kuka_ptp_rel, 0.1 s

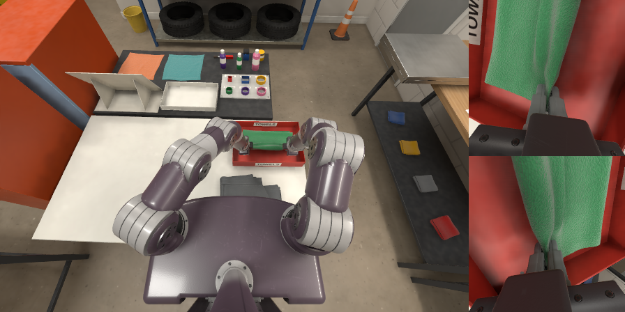R joints 14 68 50 43 0 -5 -104, 527 -308 38, 39 -10 -92, 92 1 39, 9. L joints -29 83 21 54 -1 -3 -61, 529 -71 40, 37 -21 -90, -93 -3 -38, 8. Torso joints 910. Base. Head 0 63. Camera 7 -2 966, 45 0 -89, 0 -100 0

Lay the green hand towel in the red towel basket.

R: PTP_REL {A1 0.03, A2 0.03, A3 0.22, A4 0.09, A5 -0.20, A6 -0.33, A7 0.17}
R: GRIP(4.3)
L: PTP_REL {A1 -0.05, A2 -0.04, A3 0.25, A4 0.23, A5 0.51, A6 -0.45, A7 -0.47}
L: GRIP(4.7)
